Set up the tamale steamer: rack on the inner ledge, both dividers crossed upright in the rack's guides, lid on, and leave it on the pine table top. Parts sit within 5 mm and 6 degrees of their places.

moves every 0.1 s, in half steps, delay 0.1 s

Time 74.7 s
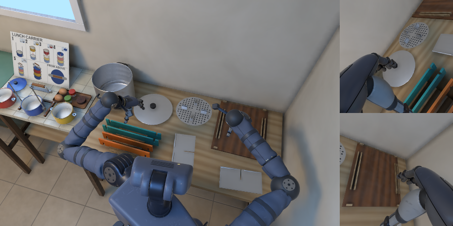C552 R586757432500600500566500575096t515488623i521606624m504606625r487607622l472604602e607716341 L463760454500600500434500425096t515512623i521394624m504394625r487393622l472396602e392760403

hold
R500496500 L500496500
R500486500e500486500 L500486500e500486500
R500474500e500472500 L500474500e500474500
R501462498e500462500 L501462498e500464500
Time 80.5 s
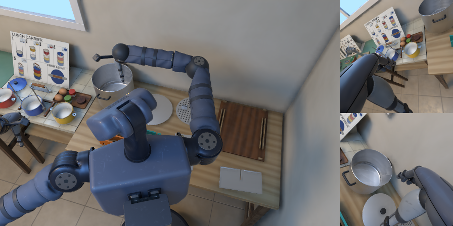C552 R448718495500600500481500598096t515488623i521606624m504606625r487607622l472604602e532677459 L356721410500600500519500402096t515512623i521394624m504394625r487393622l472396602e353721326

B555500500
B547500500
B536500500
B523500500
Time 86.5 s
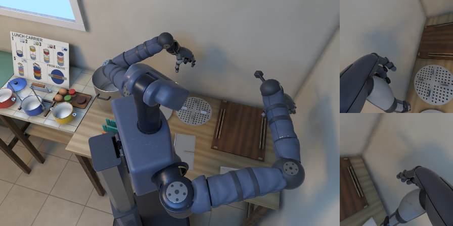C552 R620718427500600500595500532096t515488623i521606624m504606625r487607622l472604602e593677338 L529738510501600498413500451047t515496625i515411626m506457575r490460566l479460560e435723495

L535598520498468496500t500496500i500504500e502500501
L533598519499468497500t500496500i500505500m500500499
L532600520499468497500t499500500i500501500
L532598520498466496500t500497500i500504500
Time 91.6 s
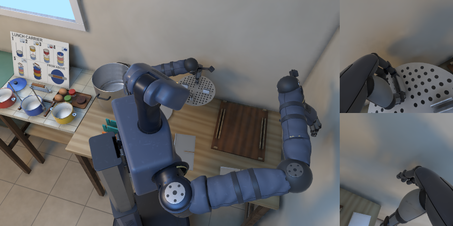C552 R632706400500600500593501463096t515488623i521606624m504606625r487607622l472604602e591665331 L547764524510599496471499404018t514477624i516434625m506455563r490457556l478458551e456737497

R498498499 L415442519t504478494m500500499r500499499
L401466523497500501500
L395484524
L392494524496500502500
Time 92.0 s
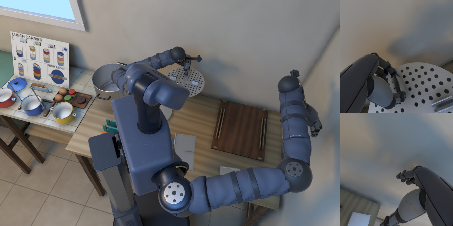C552 R632705400499600500593501463096t515488623i521606624m504606625r487607622l472604602e591665331 L527756528510599494471498404018t515477624i516434625m506455562r490457556l478458551e441735491

L391498526
L391498526
L394498526497500501500
L398498523
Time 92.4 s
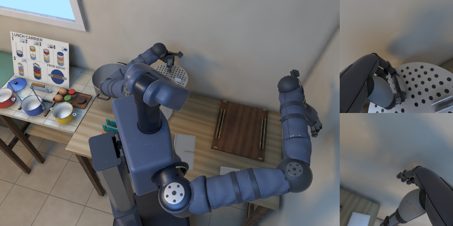C552 R632705400499600500593501463096t515488623i521606624m504606625r487607622l472604602e591665331 L504755534510599493471496404018t515477624i516434625m506455562r490457556l478458551e429740477

L412498520
L431498516
L461498509
L487500501
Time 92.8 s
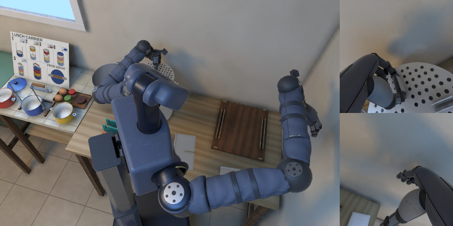C552 R631705400500600500593500463096t515488623i521606624m504606625r487607622l472604602e591665331 L489755537510599492471496405018t515477624i516434625m506455562r490457556l478458551e423742469

L500498500
hold
L500498500499500502500
hold
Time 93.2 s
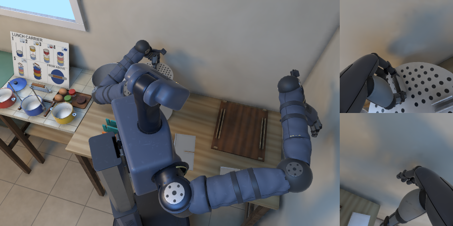C552 R632705400500600500593500463096t515488623i521606624m504606625r487607622l472604602e591665331 L489756537509599493471495404018t515477624i516434625m506455562r490457556l478458551e423741469

hold
R499500497 L501496498497500501500
hold
hold
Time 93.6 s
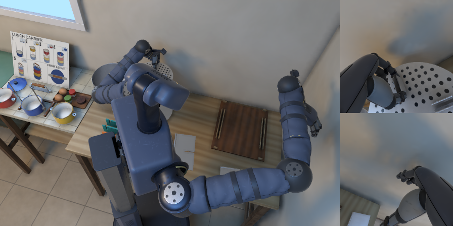C552 R632705400500600500593500463096t515488623i521606624m504606625r487607622l472604602e591665331 L489755537509599492471495405018t515477624i516434625m506455562r490457556l478458551e423741470

hold
L472498506500498500500
L442498513e480496476
L418496517497496501500e473492471
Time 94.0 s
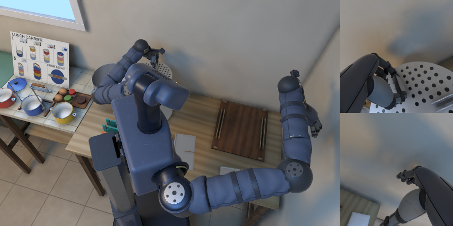C552 R632705400499600500593501463096t515488623i521606624m504606625r487607622l472604602e591664331 L484755539509599492472495404018t516478624i516434625m506455562r490457556l478458551e421741467

L403496522497496501500e474492470
L397496525497496501500e476492471
L397496525e477490476
R501500498 L398496523e479488480
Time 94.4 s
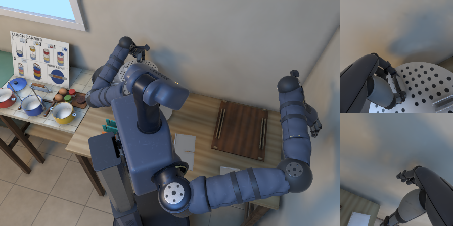C552 R631705400500600500593500463096t515488623i521606624m504606625r487607622l472604602e591664331 L462755544509599491474494404018t516478624i516434625m506455562r490457556l478458551e416739461

L398498523e481486486
L395500524e482482491
L398506523496500502500
L410524519
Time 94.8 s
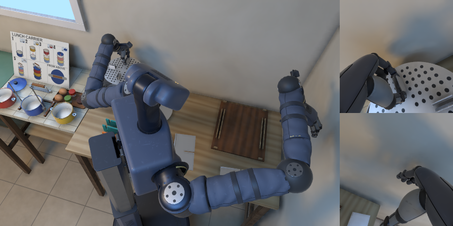C552 R632705400500600500593500463096t515488623i521606624m504606625r487607622l472604602e591664330 L440756549509599490474493404018t516478624i516434625m506455562r490457556l478458551e413736459

L426540517
L446546511
L465538506499500502500
L485520502
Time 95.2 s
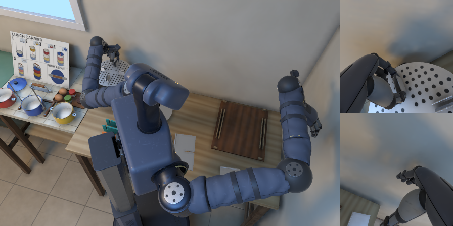C552 R631705400500600500593500463096t515488623i521606624m504606625r487607622l472604602e591664330 L427765552508599489474492404018t515478624i516434625m506455562r490457556l478458551e413737458

hold
hold
hold
hold
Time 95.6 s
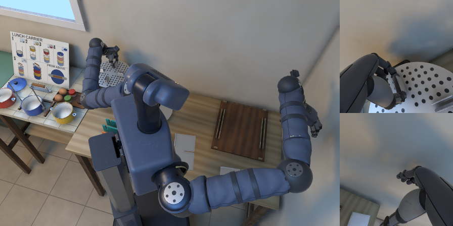C552 R632705400500600500593500463096t515488623i521606624m504606625r487607622l472604602e591664330 L427766552508599490474492404018t515477624i516434625m506455562r490457556l478458551e413737458

hold
L501496498
hold
hold
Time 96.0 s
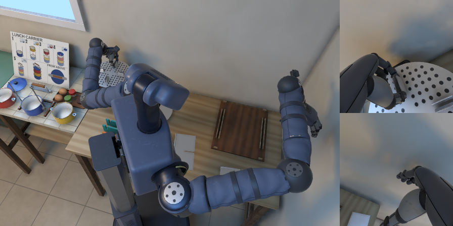C552 R632705400500600500593500463096t515488623i521606624m504606625r487607622l472604602e591664330 L427765552508599490474492404018t515477624i516434625m506455562r490457556l478458551e413737458

hold
L500510500506500499500
L500522500508500498500
L501530498506502499500
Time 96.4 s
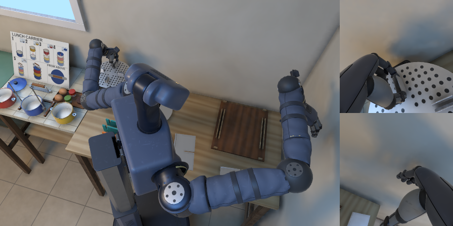C552 R632705400500600500593500463096t515488623i521606624m504606625r487607622l472604602e591664331 L427768552509599493474496404018t515478624i516434625m506455562r490457556l478458551e414739456

L501530498
L501532498500500500500
L498536499
L498544499
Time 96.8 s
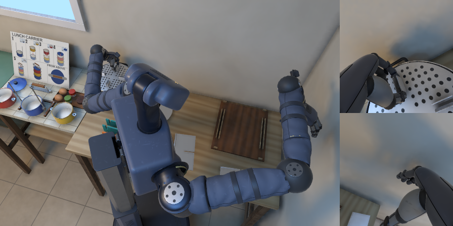C552 R632705400500600500593500463096t515488623i521606624m504606625r487607622l472604602e591664330 L427776552509599494473497404018t516478624i516434625m506455562r490457556l478458551e416742454

L501556498
L501570498
L500578500
L500578500
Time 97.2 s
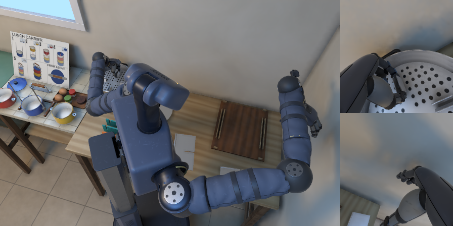C552 R632705400500600500593500463096t515488623i521606624m504606625r487607622l472604602e591664330 L427790552509599494473497404018t515478624i516434625m506455562r490457556l478458551e419746454

L499570497
L499552497
L500536500
L500526500
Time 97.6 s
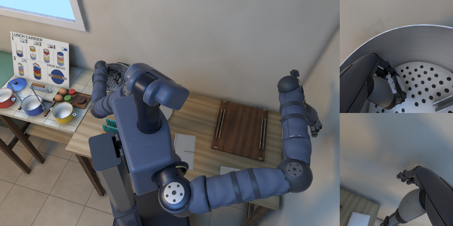C552 R632705400500600500593500463096t515488623i521606624m504606625r487607622l472604602e591664330 L427803552509599494473497404018t515478624i516434625m506455562r490457556l478458551e423750454

L501524498
L501522498
L500520500
L500510500
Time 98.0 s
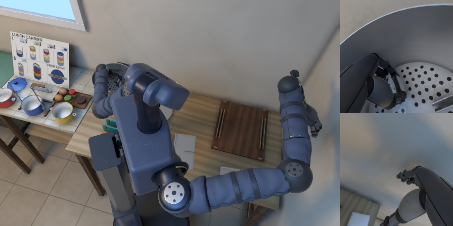C552 R632705400500600500593500463096t515488623i521606624m504606625r487607622l472604602e591664330 L427808552509599494473497404018t516477624i516434625m506455562r490457556l478458551e425751454

hold
hold
L501502498502500501500t503483496i501515496
Lt501494499i500505499
Lt500501500i500499500
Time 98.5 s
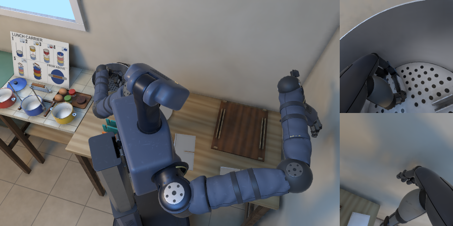C552 R632705400500600500593500463096t515488623i521606624m504606625r487607622l472604602e591664330 L427809552509599495473497404018t516477624i516433625m506455562r490457556l478458551e425751454

Lt500502500i501498500
Lt501503500i501498500
Lt500504500i500497500
Lt500506500i499492500m500501505r500502504l500501501
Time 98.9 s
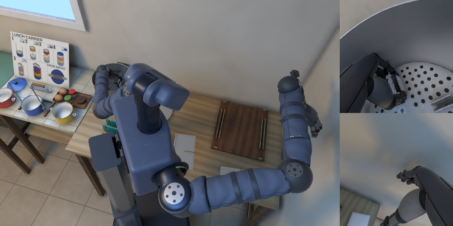C552 R632705400500600500593500463096t515488623i521606624m504606625r487607622l472604602e591664330 L427809552509599495473497404022t516480624i517431625m506455562r490457556l478458551e425751454

L498498499t500503500i499491500m500501506l501502505
Lt500501500i499492500m500499507r500502507l500501504
Li499498500m500500506r500500504
L500496500m500501505r500500503l500500502
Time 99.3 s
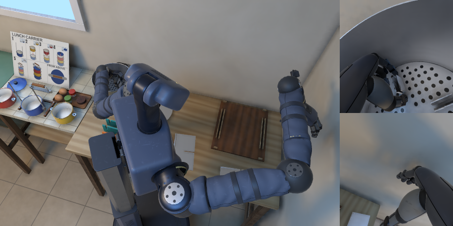C552 R632705400500600500593500463096t515488623i521606624m504606625r487607622l472604602e591664330 L427809552509599495473497404031t515484624i515421626m506456569r490459562l478460555e425751454

L500474500i500502500r500500502
L500446500m500500502r500500502
L500422500r500500502l500500502
L500406500
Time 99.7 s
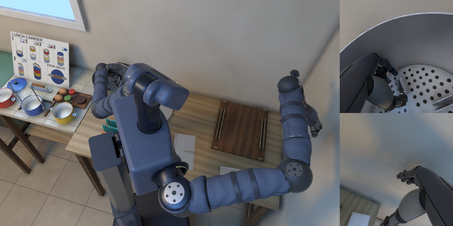C552 R632705400500600500593500463096t515488623i521606624m504606625r487607622l472604602e591664331 L427801552509600495473497404029t515484624i515423626m506457574r490459564l478460557e421749453

L500398500499500497500r500501501
L500398500r500501501l501500501
L500404500
L500412500500500500500l501501501
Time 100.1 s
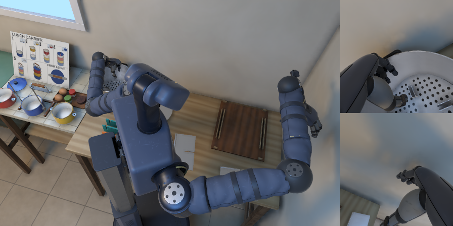C552 R632705400500600500593500463096t515488623i521606624m504606625r487607622l472604602e591664331 L427780552509599495474498404029t515484624i515423626m506456574r490460566l478460559e415742454

L500428500
L500448500
L500474500
hold
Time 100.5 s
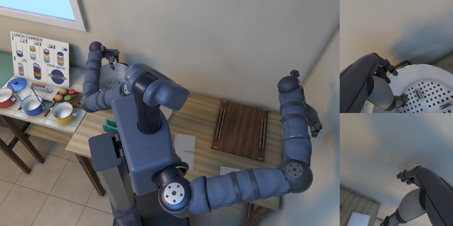C552 R632705400500600500593500463096t515488623i521606624m504606625r487607622l472604602e591664331 L427766552509599495474498404029t515484624i515423626m506456574r490460566l479461560e413738455

L500500500
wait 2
Ri499500500m500493500r500499500
Ri497500500m500467494r500480501l501492504
Ri495500500m501445473r501448487l503463506
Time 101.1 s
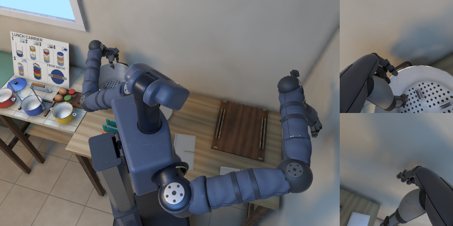C552 R632705400500600500593500463096t515488623i520606624m504601625r487605622l472604602e591664330 L427766552509599495474498404029t515484624i515423626m506456574r490460566l479461560e413738455

Rm502451457r502438457l507439486
Ri497500500m502474462r502460448l506448460
Rr502488463l504475456
Rm500497492r501499488l500497472
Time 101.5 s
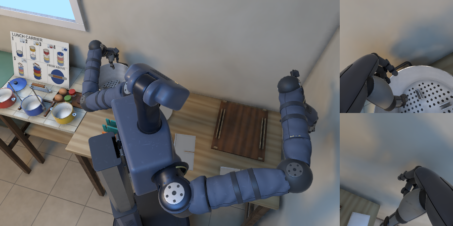C552 R632705400500600500593500463072t515488623i516605624m506544581r490540575l479538578e591664330 L427766552509599495474498404029t515484624i515423626m506456574r490460566l479461560e413738455

Rm500500494r500500498l500500492
R500498500500502500500t500504501i500492501m500500496r500500497l500501496 L500494500t500499500i500501500
R500490500500514500500t500512501i500484500e493486515 L503472499497500501500t500495499i500506499m500500499r500500499l500500499
R499484497500530500500t500513501i500485497e486470526 L508446495493500503500t499500500i500501500m500500501r499500500l500499500
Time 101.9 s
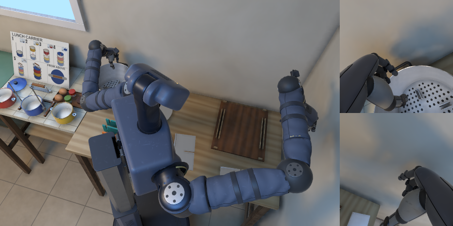C552 R632705400500600500592501461066t515490624i515599625m506543574r490540568l478539561e590663332 L427765552510599495474498404028t515483624i515423625m506456574r490460566l479461560e412737456

R496488495501542503500t500512498i500486488e482464536 L520426487490498505500t499500500m500500501l500499500e497480527
R493498493501552503500t500510493i501488484e480466539 L539420475485498505500l500500501e508488533
R489520491502556501500t500512485i501490488e480470539 L562442458482498505500e505492522
R487538487502556501500t500510485i501491494e488488535 L580472444484500507500r501500500
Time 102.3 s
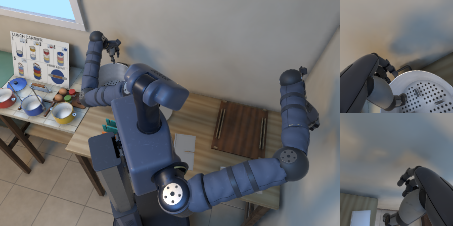C552 R630704399499600501574502433038t516508620i516578611m506543574r490540566l478539560e586656340 L433749548507599487475489404027t515482624i515424626m506456575r489460566l479461560e412734461

R484548485503558502500t501511490i501491499e494502529 L585502436485500505500
R481552486503558502500t501511496i501495500e498510529 L586520434485498505500
R480552487502558501500t501510498i500495500e505522527 L585528436486498503500
R479554492502556501500t500503499i500498499e508532521 L584530437486500503500e503506492
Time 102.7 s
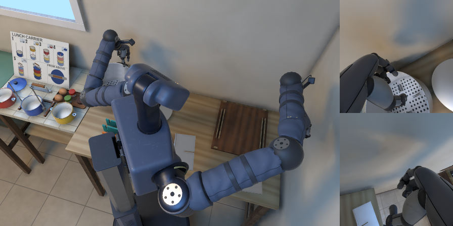C552 R627714396499600504539504408019t517522607i517569608m506543574r490540566l478539560e586658345 L451750534502597477477478405027t515482624i515424626m506456575r490460566l479461560e413736460

R481554493502556501500t500502498i501494497m500500498r500501498l501500499 L586530438487500501500e501502498
R482554495502558501500t500501500i500498500m500501500r500500499l501500500 L585530436488498504500
R481554497503558502500t501503500i500500501m500500501 L585528436488498504500
R481554497504558500500i500498500m500500501 L586528438487500501500
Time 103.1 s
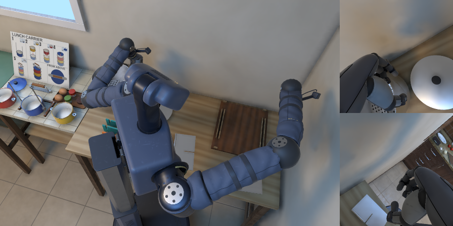C552 R622726395501600505497505400014t517526606i518565607m506544573r490540565l479539559e588667349 L469757520499595468478469407027t515482624i515424626m506456575r490460566l479461560e415738461

R482552498503558499500t501508498i502492497m500500497r500500498l500500498 L586528438487500501500
R483552501503556499500t500501500i500501500m500501500r500500501l500500501 L584528437489500503500e518498535
R483552504503556499500m500500501r500500501l500500501 L584526437489500503500e517488544
R482554505503558499500 L584528437488498504500e518474558
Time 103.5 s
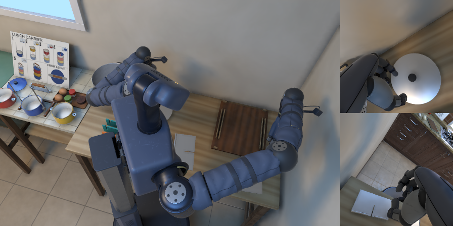C552 R619737395504600507456508411008t518530605i518563606m506544573r490540566l479539559e590675349 L488763506497592460479461410027t515482624i515424626m506456575r490460566l479461560e419738468

R484554507503558499500 L584528437486498503500e531478564
R486554508503558499500 L584528437487500501500e541474570
R489552507503558499500 L587526437487500501500e550470579
R490552508502556497500 L587526437489498503500e565478577
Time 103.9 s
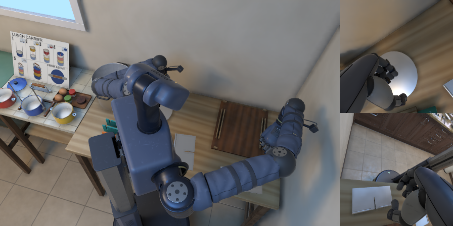C552 R615749397507600506422509438012t517528606i518566607m506543574r490540566l479539560e592683347 L506769492495588452481452414027t515482624i515424626m506456575r490460566l479461560e427732484

R492552509502556497500 L586526438489498503500e581492567
R491552511501556498500 L586526438487498501500
R494552510501558498500 L584526437487498501500
R495554511502558497500 L586526438487498501500
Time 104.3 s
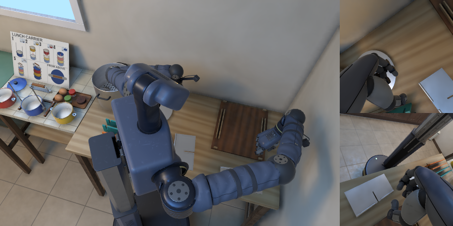C552 R614760399511599502404511475012t517528606i518566607m506543574r490540566l479539560e593690344 L524775478493583445483444419027t515482624i515424626m506456575r490460566l479461560e446732496

R498554511502558497500 L589526438487500501500e604554499
R499552509501556498500 L590524436487500501500e604550492
R502552508501556498500 L588524435489500503500e601536493
R502552508501558498500 L585526436489500503500e597538478
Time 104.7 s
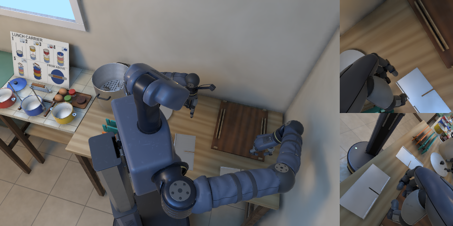C552 R613772401513599497403513518012t517528606i518566607m506543574r490540566l479539560e594696339 L543780465492578437485437424027t515482624i515424626m506456575r490460566l479461560e469742495

R502552508499558497500 L585526436487498501500e593546461
R504552509500556496500 L585524436488498500500
R506552506500556496500 L585524436490500501500
R507552504499558497500 L585524436489500503500
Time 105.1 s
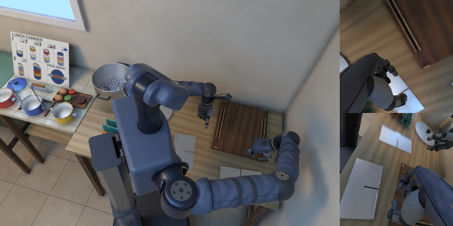C552 R614783403512599491419516557012t517528606i518566607m506543574r490540566l479539560e594700335 L562785451491572431486430430027t515482624i515424626m506456575r490460566l479461560e489751486

R507552504498558499500 L585526436489498503500
R510552504499556497500 L584526437489498503500
R508552503499556497500 L584524437487498501500
R509554501498558499500 L584522437488498500500
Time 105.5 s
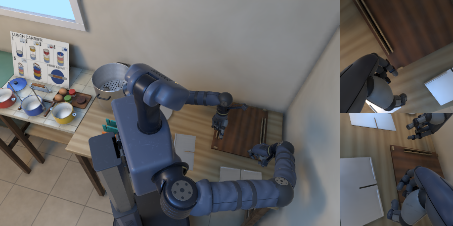C552 R616795403508598485451517585012t517528606i518566607m506543574r490540566l479539560e594704332 L580791437489565425489424436027t515482624i515424626m506456575r490460566l479461560e507754474

R510552499498558499500 L579522441490500501500
R508552498498556499500 L574520447492500502500
R507550497498552499500 L557516458493498500500
R506544499498548499500 L540512471496498500500
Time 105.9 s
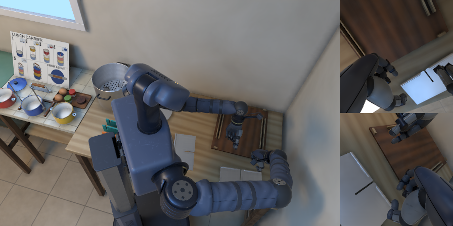C552 R618806403501598481490519598012t517528606i518566607m506543574r490540566l479539560e593706334 L597795424488559420490419442027t515482624i515424626m506456575r490460566l479461560e521752463

R503534499499540497500 L520506487
R502522501499528497500e499502513
R500512500500514500500e498506503
Re499502502
